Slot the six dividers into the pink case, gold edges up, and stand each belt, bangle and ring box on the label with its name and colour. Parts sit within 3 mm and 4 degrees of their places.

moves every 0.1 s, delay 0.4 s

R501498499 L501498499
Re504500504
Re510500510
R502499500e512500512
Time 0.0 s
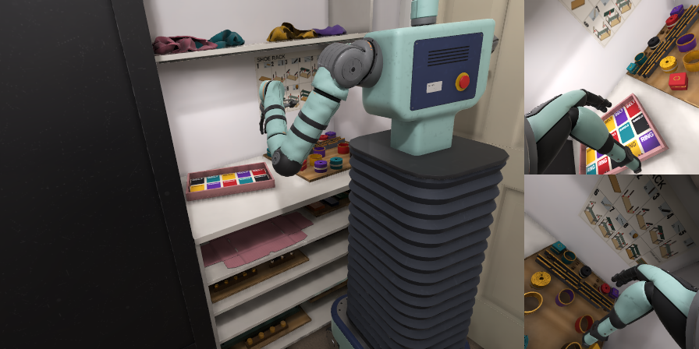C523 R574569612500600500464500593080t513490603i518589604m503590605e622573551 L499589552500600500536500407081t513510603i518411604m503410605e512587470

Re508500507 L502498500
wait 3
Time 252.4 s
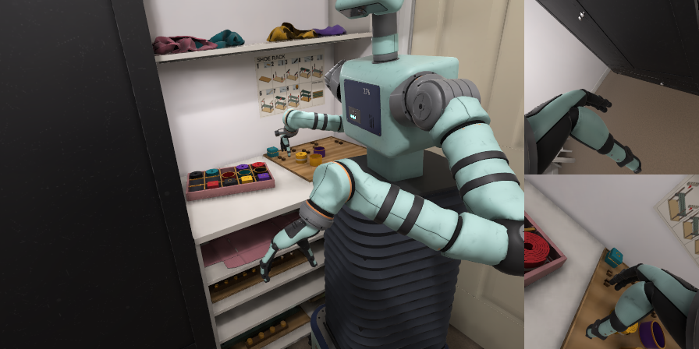C523 R520626603500600500484500599070t512498605i518581605m503580605e598593576 L504607376500600500597500524081t513510603i518411604m503410605e592584353

R523506517500511499500
R517506513501507500500
R510503508
hold
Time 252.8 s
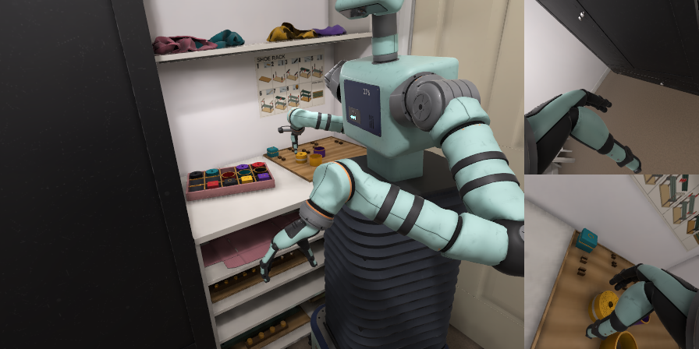C523 R531627612500600500511500599070t512498605i518581605m503580605e601594572 L504607376500600500597500524081t513510603i518411604m503410605e592584353

hold
hold
hold
hold
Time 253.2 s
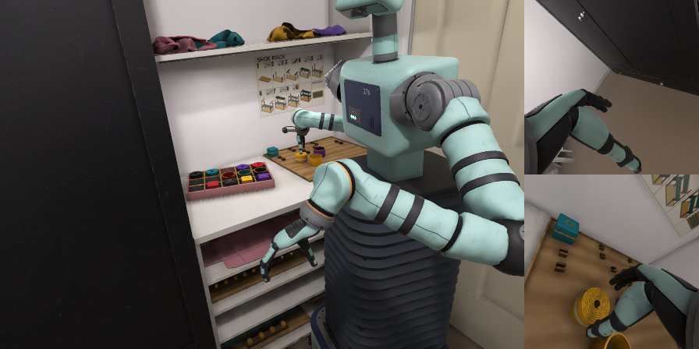C523 R536629616500600501517499599070t512498605i518581605m503580605e604593571 L504607376500600500597500524081t513510603i518411604m503410605e592584353

R499500500
hold
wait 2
R500506500499500500500
R500512501
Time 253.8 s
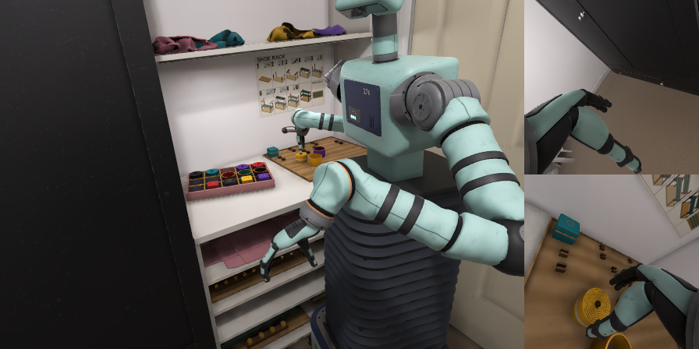C523 R536630615500600501517499599070t512498605i518581605m503580605e603593571 L504607376500600500597500524081t513510603i518411604m503410605e592584353

R501512501
R501509500
R500504500
hold
hold
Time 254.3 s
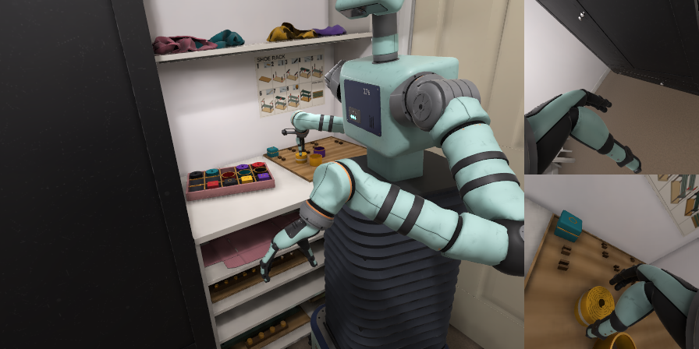C523 R536633616500600500517500599070t512498605i518581605m503580605e603594570 L504607376500600500597500524081t513510603i518411604m503410605e592584353

R501500501t501503500i500497500m500498500
Rt501508500i500492500m500492500
Rt500512500i500488500m500488500
R500499500t500511500i500489500m500488500
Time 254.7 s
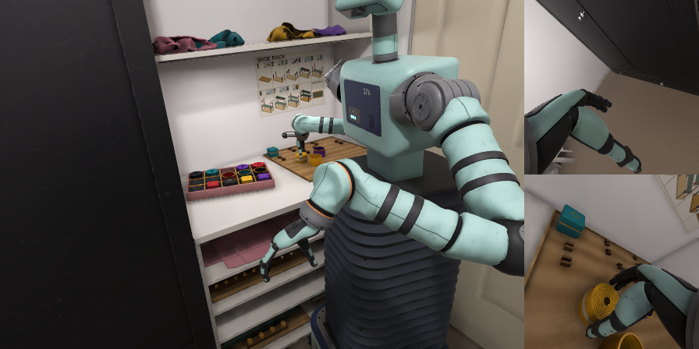C523 R536635616500600500517500599070t512498605i518581605m503580605e603594570 L504607376500600500597500524081t513510603i518411604m503410605e592584353

Rt500504500i500498500m500499500
Rt501512500i499494500m500499500
Rt501522498i499488499m500496499
R500497500t501525497i499485499m501493499e501497503
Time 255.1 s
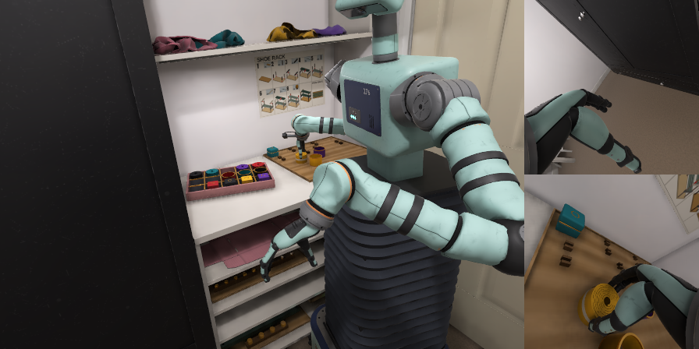C523 R536636616500600500517500599053t513506605i518572605m503571606e603594570 L504607376500600500597500524081t513510603i518411604m503410605e592584353

R501490500t501525496i499482498m501491498
R500481500m501490498
R498469500500499500500
R494462498500497500500e492500507
R479468492500491500500e484501512
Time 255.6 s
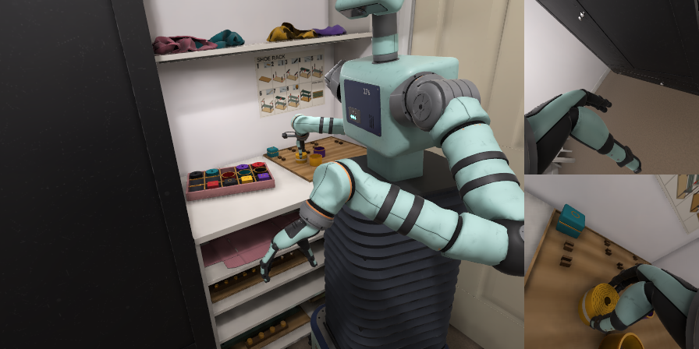C523 R536635616500600500517500599051t513508605i518572605m503572606e604593571 L504607376500600500597500524081t513510603i518411604m503410605e592584353

R463479488500486500500e475503516
R456489486500483500500e472502517
R454495485500482500500e472501516
R454498485500482500500e471499516
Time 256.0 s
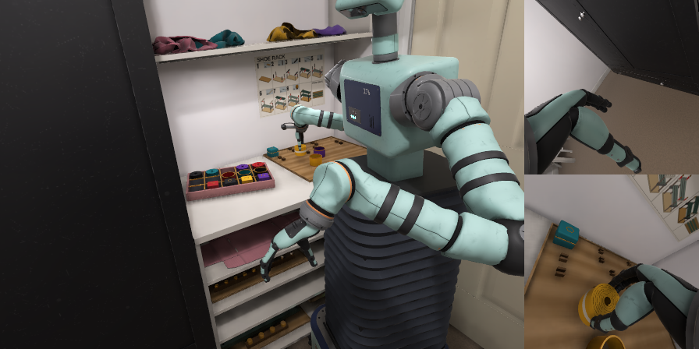C523 R533622615500600500513500599051t513508605i518571605m503571605e600593574 L504607376500600500597500524081t513510603i518411604m503410605e592584353

R455499485500482500500e471498515
R455498485500482501500e471497514
R455498484500482501500e470496513
R455499484500481501500
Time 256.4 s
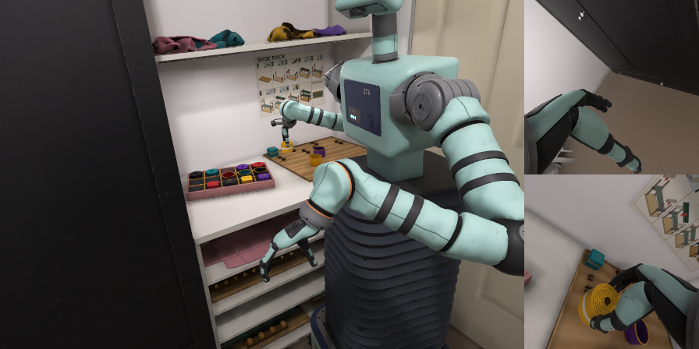C523 R513618608500600500487500599051t513508605i518571605m503571605e587594581 L504607376500600500597500524081t513510603i518411604m503410605e592584353

R455499485500481501500
R455498485499482501500
R455498485499482501500
R454500484500482501500
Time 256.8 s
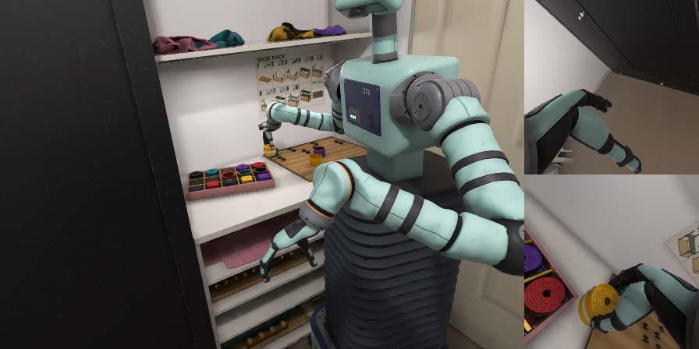C523 R493618601501600500460500592051t513508605i518571605m503571605e573592587 L504607376500600500597500524081t513510603i518411604m503410605e592584353

R453501484500482501500
R453503484500483501500
R456505485500486501500
R467507488499491501500
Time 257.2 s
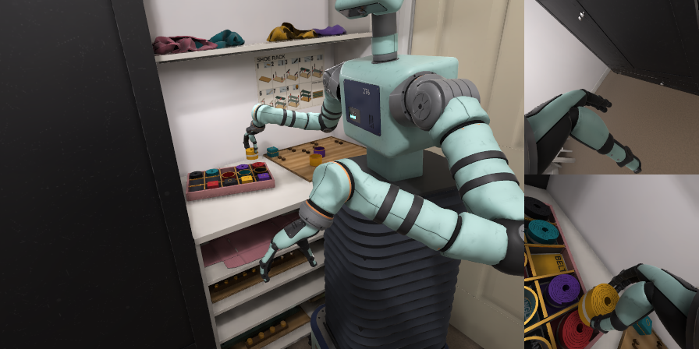C523 R472618594501600500436500577051t513508605i518571605m503571605e557590589 L504607376500600500597500524081t513510603i518411604m503410605e592584353

R478507492499495501500
R490504496t502525496m500491499
R498500499500499501500
hold
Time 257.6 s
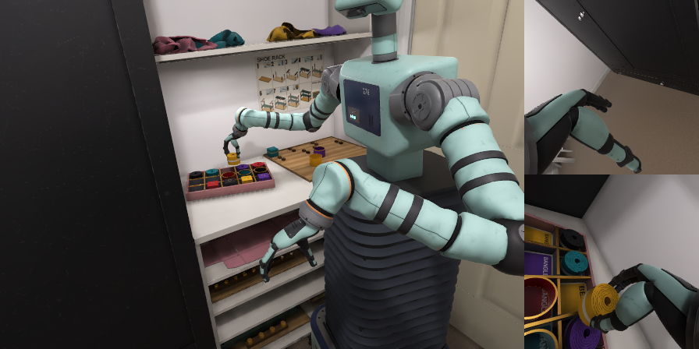C523 R452621587501600501420500560051t513508605i518571605m503571605e542589587 L504607376500600500597500524081t513510603i518411604m503410605e592584353

hold
hold
hold
R502498500
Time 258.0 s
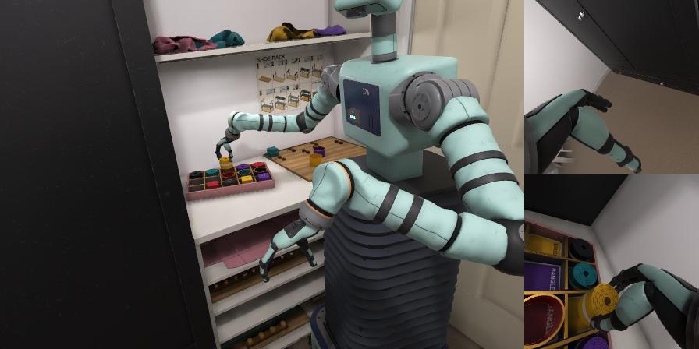C523 R448623586500600500418500557051t513508605i518571605m503571605e540589586 L504607376500600500597500524081t513510603i518411604m503410605e592584353

hold
hold
hold
R502507500
R502516499
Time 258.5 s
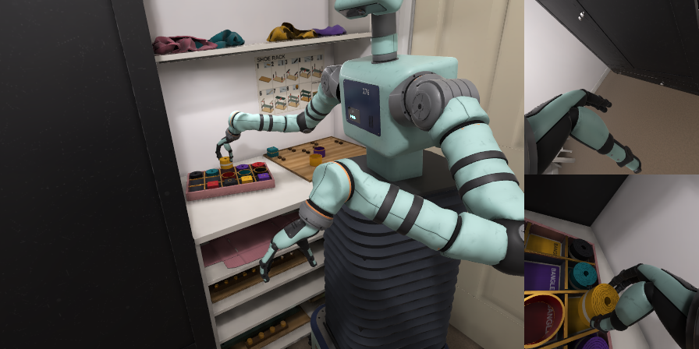C523 R448623586500600500418500557051t513508605i518571605m502571605e540589586 L504607376500600500597500524081t513510603i518411604m503410605e592584353

R502519499
R501519500
R501515500
R501509500
R501503500
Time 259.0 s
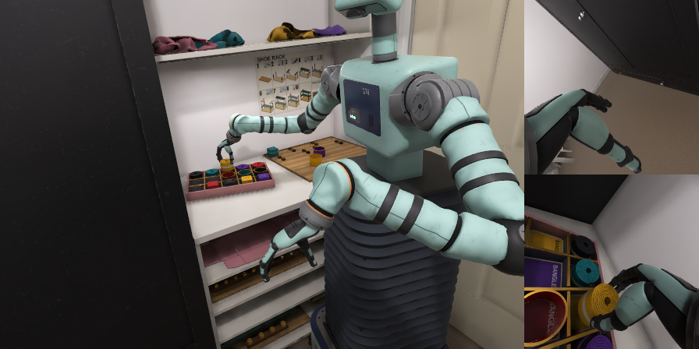C523 R448628586500600500418500557051t513508605i518571605m502571605e541591585 L504607376500600500597500524081t513510603i518411604m503410605e592584353

hold
hold
R501499499t501513499i500491500m501496500
R501500499t501500500i500499500m500499500
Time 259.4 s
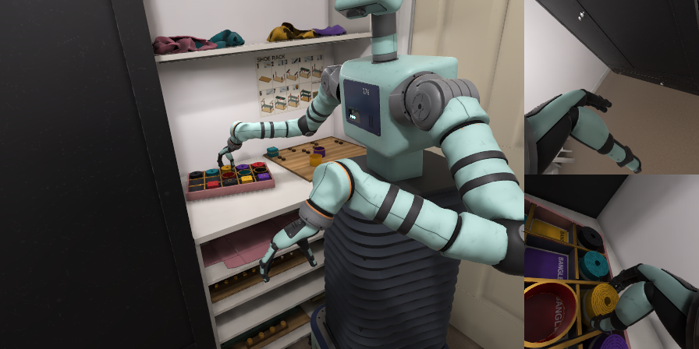C523 R448634586500600500418500557051t513508605i518571605m502571605e541592583 L504607376500600500597500524081t513510603i518411604m503410605e592584353

Rt500499500i500501500m500501500
Rt500499500i500502500m500502500
Rt499499500i500502500m500503500
R501497500t500498500i500503500m500503500
R502491500t500494500i500505500m500506500
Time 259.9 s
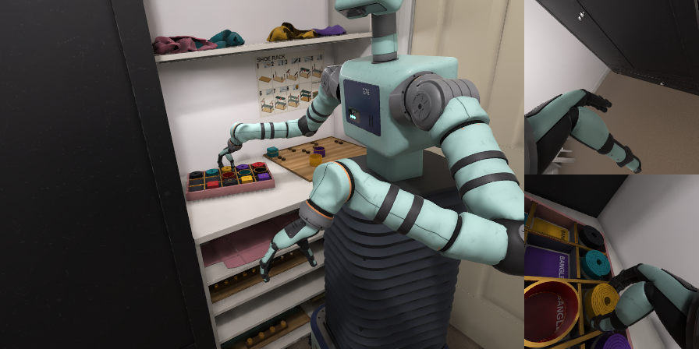C523 R448635586500600500418500557053t513506605i518572606m503572606e541592583 L504607376500600500597500524081t513510603i518411604m503410605e592584353

R504483503500501500500t500495500e501494507
R512480513500503500500m501503500
R522480523500506500500
R529486531500508500500
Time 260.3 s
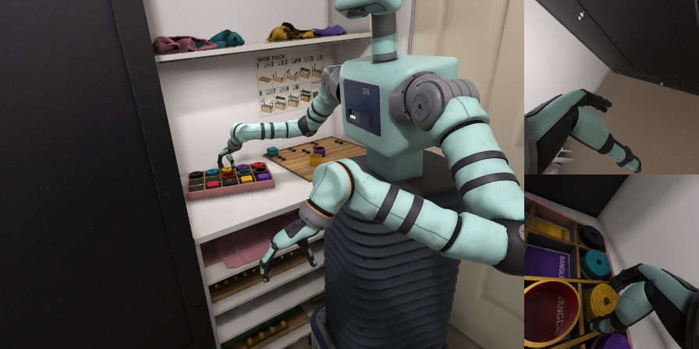C523 R448634586500600500418500557058t513504605i518575606m502575606e542592584 L504607376500600500597500524081t513510603i518411604m503410605e592584353

R533493536500508500500
R535497537500508500500
R535499537500509500500
R534499536500510499500
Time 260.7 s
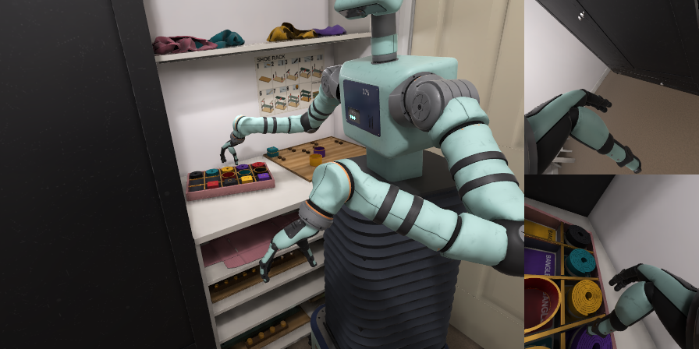C523 R455626593500600500422500563066t513500605i518579606m503579606e549588589 L504607376500600500597500524081t513510603i518411604m503410605e592584353

R534499536500509499500
R534499537501509500500
R535499537501509500500
R535500537501509500500
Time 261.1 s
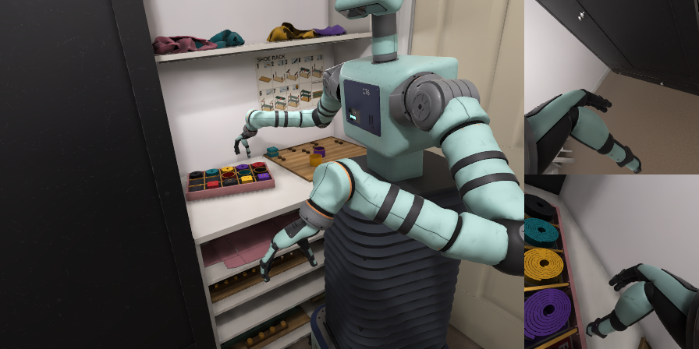C523 R470626610499600500431500572066t513500605i518579606m503579606e562585593 L504607376500600500597500524081t513510603i518411604m503410605e592584353

R534501536501508500500
R533503535500507500500
R531504533500506500500
R524505525501504500500
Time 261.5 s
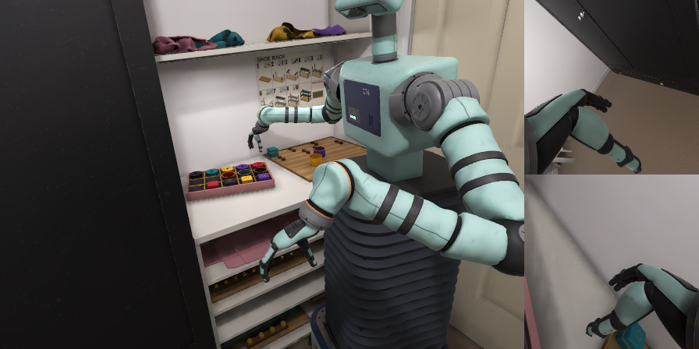C523 R485626627500600500442500581066t513500605i518579606m503579606e574582595 L504607376500600500597500524081t513510603i518411604m503410605e592584353

R516505516501502500500
R508503508
hold
Rm500501499
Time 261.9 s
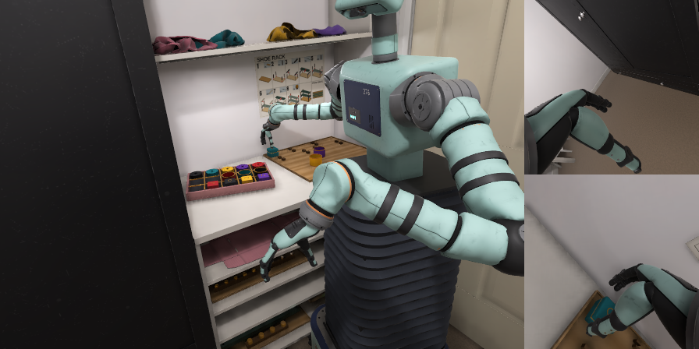C523 R499628642499600500450500587066t513500605i518579606m503579606e581580595 L504607376500600500597500524081t513510603i518411604m503410605e592584353

hold
hold
hold
R500505500499500499500t500503500i500496500m500497500
